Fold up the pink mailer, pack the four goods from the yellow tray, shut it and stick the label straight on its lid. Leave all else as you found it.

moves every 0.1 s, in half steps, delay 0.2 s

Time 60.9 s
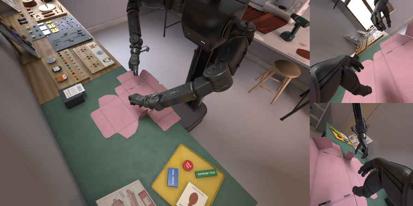C556 R479684432499594466497466406035t513516604i520563605m506563605r492534555l482532550e472614534 L480690377473595516582531452049t512491605i520430606m505430605r492466556l482467550e571613359

R591504458482480495500
R597500455478480495500
R601494455474482494500
R599488457471486492500
R596480461469492492500e544602499
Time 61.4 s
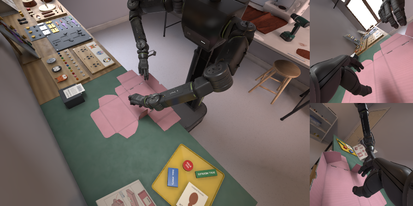C556 R498685423507589455508454411035t513516604i520563605m506563605r492534555l482532550e474627530 L480690377473595516582531452049t512491605i520430606m505430605r492466556l482467550e571613359

R588474466467498490500
R572470473465504490500
R557466480465510490500
R537462487463516490500
R518456493463522488500
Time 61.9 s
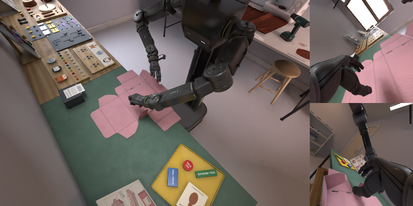C556 R515679415514576436506435424035t513516604i520563605m506563605r492534555l482532550e485648531 L480689377473595516582531452049t512491605i520430606m505430605r492466556l482467550e571613359

R496454502461526489500
R475456514461530491500
R452466533463534492500
R436484556472538496500
R425510581482542497500
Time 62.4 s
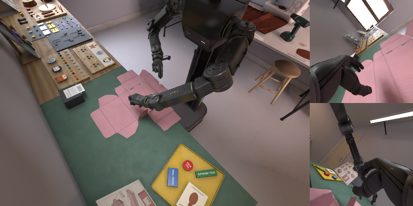C556 R513669415505555416489417445035t513516604i520563605m506563605r492534555l482532550e511666539 L480690377473595516582531452049t512491605i520430606m505430605r492466556l482467550e571613360

R425534603494544500500e677514542
R432554623504544502500e673496538
R443568636516540505500e661478535
R458574643524536504500e644466530
R472572642528530502500e626458526
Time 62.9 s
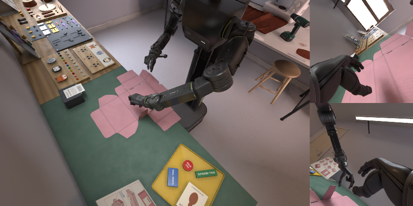C556 R497675437480551416475415454035t513516604i520563605m506563605r492534555l482532550e546668549 L480690377473595516582531452049t512491605i520430606m505430605r492466556l482467550e571613360

R483566635530526502500e608454521
R494556623528522500500e589454516
R501546604526516500500e569460513
R504534582520512499500e551468509
R506522554514508499500
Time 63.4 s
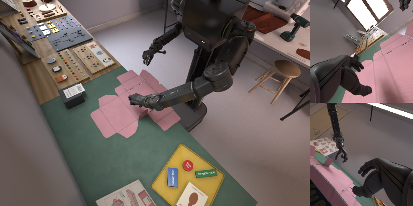C556 R493689465466566433467425443035t513516604i520563605m506563605r492534555l482532550e569659554 L480690377473595516582531452049t512491605i520430606m505430605r492466556l482467550e570613360

R504512528
hold
hold
hold
R493520478 L499516538506498494500i500501500m500502500
R483542455 L495534577509494485500t500497500i500504500m500505500
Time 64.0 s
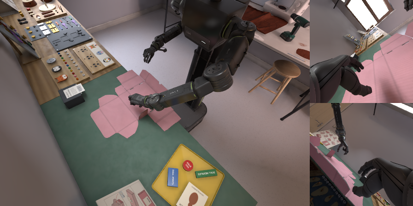C556 R493692472464570439464429440035t513516604i520563605m506563605r492534555l482532550e573656554 L480690377473595516582531452049t512491605i520430606m505430605r492466556l482467550e570613360

R476558435 L493548607513492479500m500505500
R473560434 L492550617514492477500i500505500m500505500
R483542453 L496548619514492475500t500497500i500505500m500505500
L500546616512492477500t500496500i500506500m500505500
L502550590509492481500i500506500m500505500
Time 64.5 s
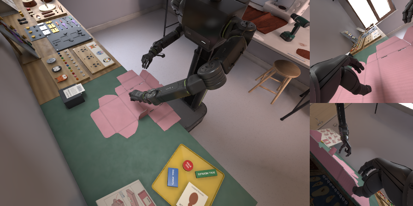C556 R489702462463570438464428440035t513516604i520563605m506563605r492534555l482532550e567666546 L479697394484596522587525457041t512489605i520435606m505436605r492466556l482467550e562616366

R502500500 L504556558t500495500i500506500m500505500
R502500500 L502556528t500495500i500506500m500505500
L503552510502500498500t500494500i500506500m500505500
L502544502t500494500i500506500m500505500
L502534502t500493500i500506500m500505500
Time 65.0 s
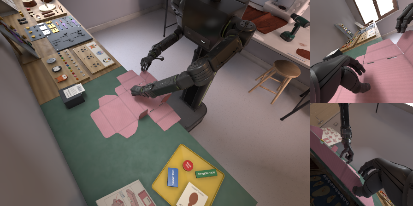C556 R488703460464570438464429440035t513516604i520563605m506563605r492534555l482532550e566667545 L479709409493596527591518462025t513482605i520444606m505444605r492466556l482467550e556623374

L504524502t500494500i500506500m500506500
Lt499495500i500507500m500506500
L498522504t499495500i500507500m500506500
Lt499495500i500506499m500506500
Lt499495500m500505500
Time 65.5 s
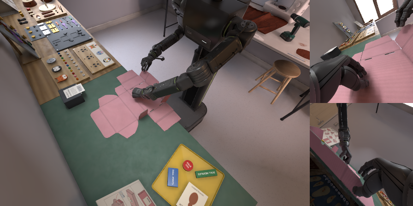C556 R489703460463570438464428440035t513516604i520563605m506563605r492534555l482532550e566667545 L480712408493596527591517462009t514475605i520454606m505452606r492466556l482467550e556625375

L496522506t498494500
Lt498493499
Lt498492499
R492504501 Lt498491499
R488504501 Lt498491499
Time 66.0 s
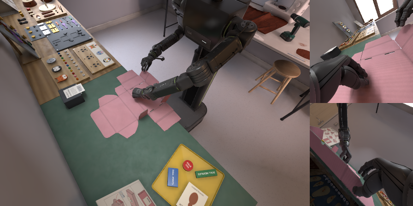C556 R489703460463570438464428440035t513516604i520563605m506563605r492534555l482532550e566667545 L480712408494596527591516462003t514474605i520459605m505458606r492466556l482467550e555624375

Lt498493499
Lt499492497i499504499m500502499r500500499
Lt500483492i497510496m499506497r500500497l500500498
Lt502474486i495515493m499510494
Lt502474486i495515493l501500498
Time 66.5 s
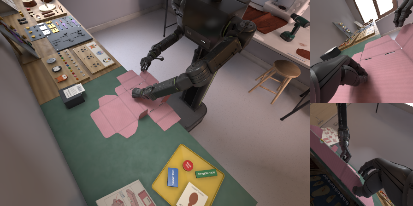C556 R488703460463570438464428440035t513516604i520563605m506563605r492534555l482532550e565667545 L479712409493596527591517462000t514464604i520458606m505461603r492466555l482467550e555625375

R500500498 Lt503477487i495514493r500500498l501500498
R491498487500492500500 Lt503481489r500500498
R474494474502482500500 Li495512494r500500498l500500498
R463484462504472500500 Lr500500498l500500498
R463476460508464497500 Lr500500498
